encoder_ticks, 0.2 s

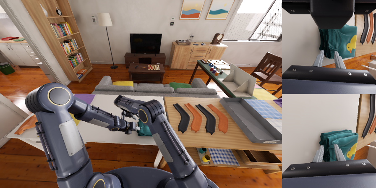R joints -40 78 -5 53 -34 87 51, 507 59 932, 0 -53 -85, 1 -85 53, 32. L joints 3 35 8 129 -72 -7 73, 408 58 931, 29 -52 -80, -9 -85 52, 32. Torso joints 574. Base. Camera 57 6 1596, 75 4 -66, 5 -100 0
1588,2935,1996,2648,1662,3037,2634,32,2081,2450,2144,3514,1229,1969,2876,32,574,0,0,2048

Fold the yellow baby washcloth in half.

1582,2945,1998,2623,1665,3053,2631,32,2172,2447,2232,3515,1188,2014,2886,32,574,0,0,2048
